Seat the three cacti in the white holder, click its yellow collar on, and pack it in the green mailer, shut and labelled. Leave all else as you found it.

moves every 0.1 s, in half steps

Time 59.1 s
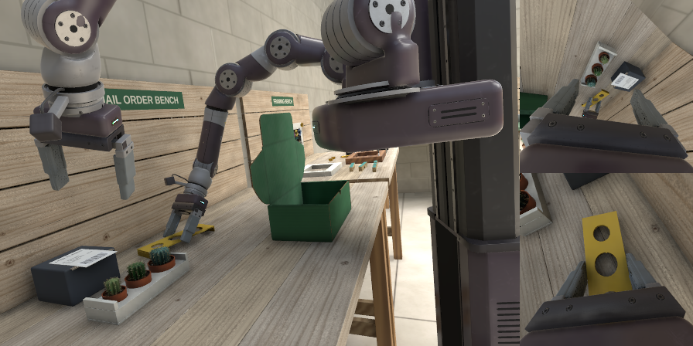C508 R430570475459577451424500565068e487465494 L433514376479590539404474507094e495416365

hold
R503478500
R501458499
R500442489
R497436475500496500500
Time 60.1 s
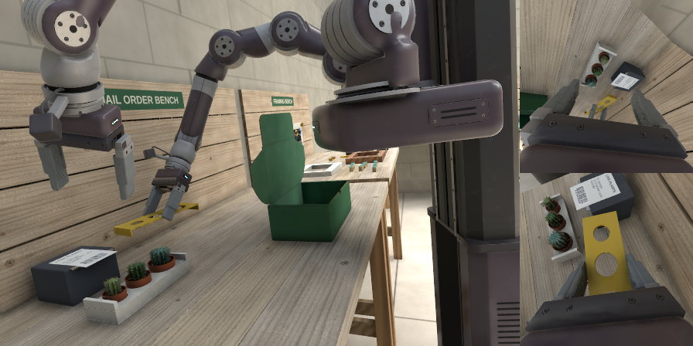C508 R425547455463577448419500558068e487446481 L433514376479590539404474507094e495416365

R477460409499488501500
R476472405500488500500
R476484402500488500500
R476498402499488501500
R476508405499488501500
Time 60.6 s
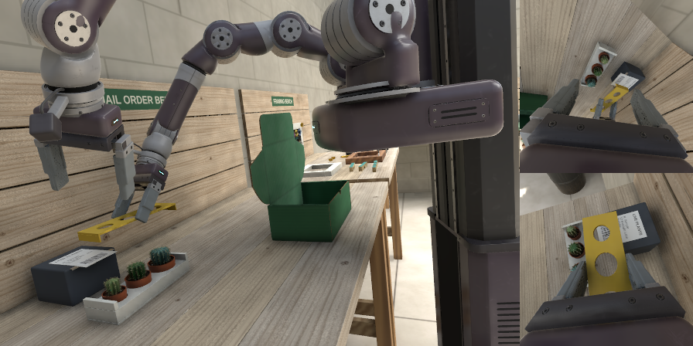C508 R418541429468577444413499549068e484447465 L433514376479590539404474507094e495416365

R478516407500490500500
R480516415500492500500
R485514436499492501500
R489510458
R496504479499498501500
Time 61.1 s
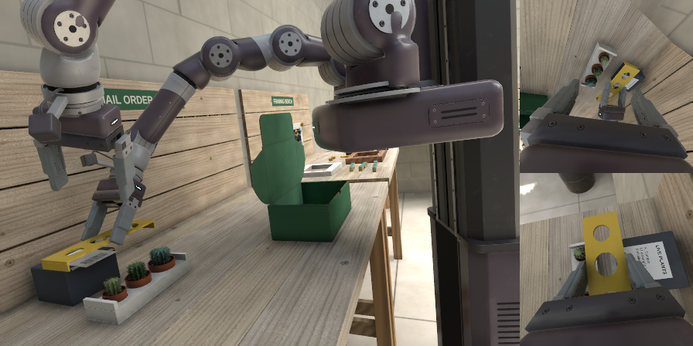C508 R412545409473577442409500542068e482458454 L433514376479590539404474507094e495416365

hold
hold
hold
hold
hold
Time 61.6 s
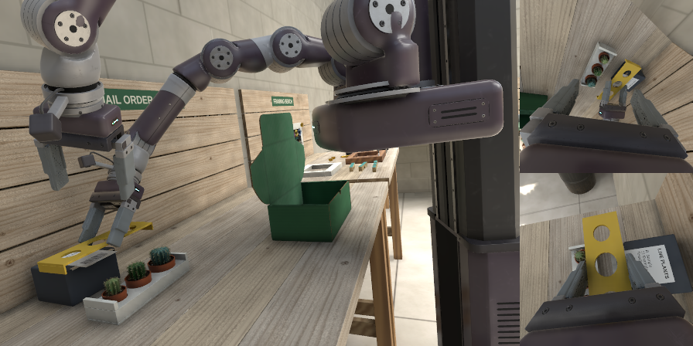C508 R412545408473577442409500542068e482459454 L433514376479590539404474507094e495416365

R517504500
R533510496
R544514493
R550516490
R551516492
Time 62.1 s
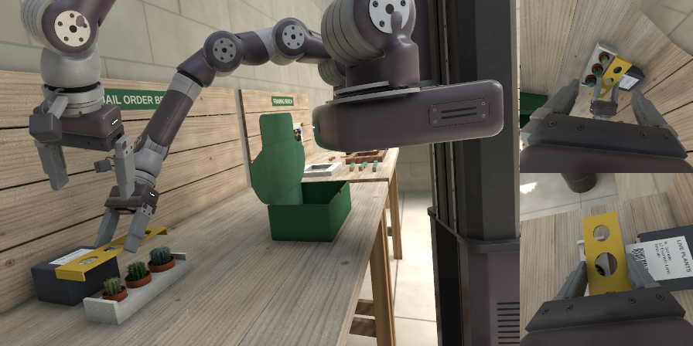C508 R421549406473577442409499542068e484456452 L433514376479590539404474507094e495416365

R548516492
R541512493499502499500
R533506496
R518500499
R508498500
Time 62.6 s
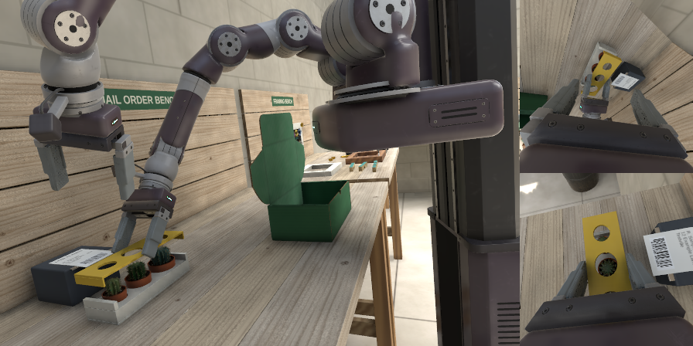C508 R429551404473576442410500543068e487453450 L433514376479590539404474507094e495416365

R504498501
hold
R503500503
R503508503501498501500
R504518504503498500500
R503522503506498497500
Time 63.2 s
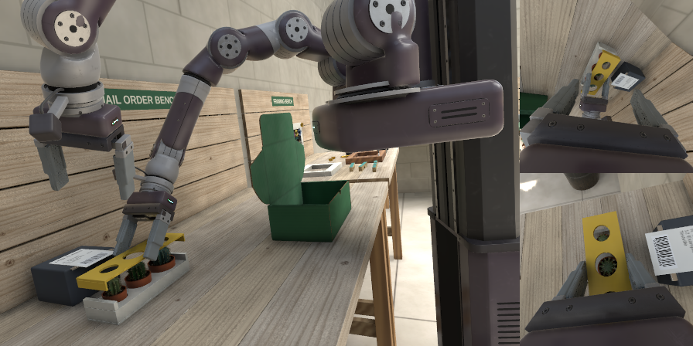C508 R430554404473577442409500542068e486455450 L433514376479590539404474507094e495416365

R500522500506500497500
R500522500504500499500
R503520500504500499500
R504512501
R503504503500500500496
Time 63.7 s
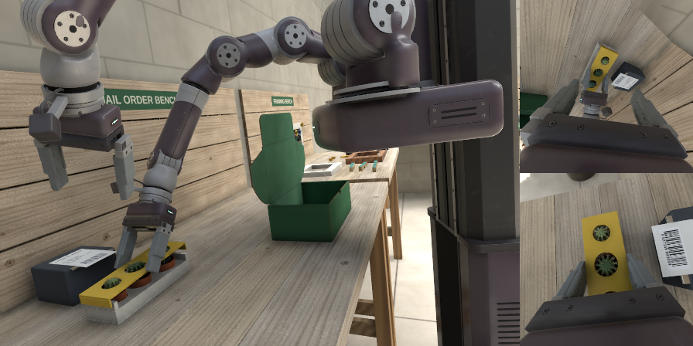C508 R429559404475580446409500541070e485459449 L433514376479590539404474507094e495416365

R504504504499500501509
R504502507499500501509
R504500507499500501509
R504502504499500501509
R504506504496500501500
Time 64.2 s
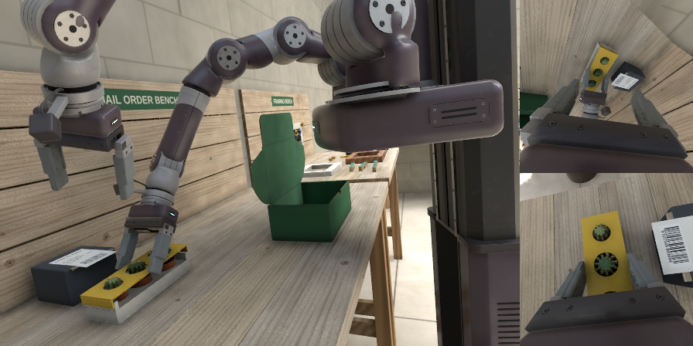C508 R429561405475579444409500541073e485461449 L433514376479590539404474507094e495416365

R504506504494500503509
R503506503494500503500
R504504501494500503500
hold
R503498500499500501509
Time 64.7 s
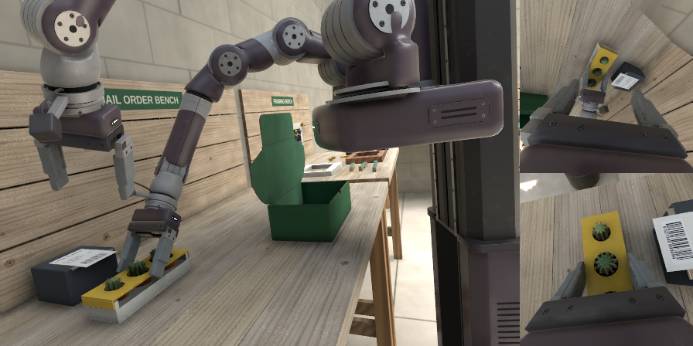C508 R430562405473576441409500541073e486463451 L433514376479590539404474507094e495416365

hold
hold
R501498501500500500510
R501498501500500500509
R501496501
